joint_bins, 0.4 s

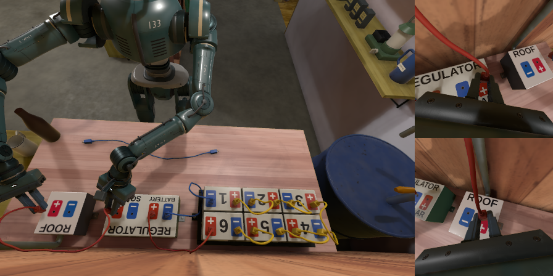R joints 82 47 -98 68 100 -36 -14, 668 -294 151, 56 32 -76, 49 -87 0, 17. L joints 69 3 -71 55 49 -54 23, 670 -58 156, 55 -32 -77, -51 -86 0, 17. Torso joints 483. Base. Camera 768 226 836, -49 5 -87, -1 100 6

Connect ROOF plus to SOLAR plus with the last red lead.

121 124 130 124 128 133 125 0 122 126 127 122 125 135 127 1 128 128 128 128
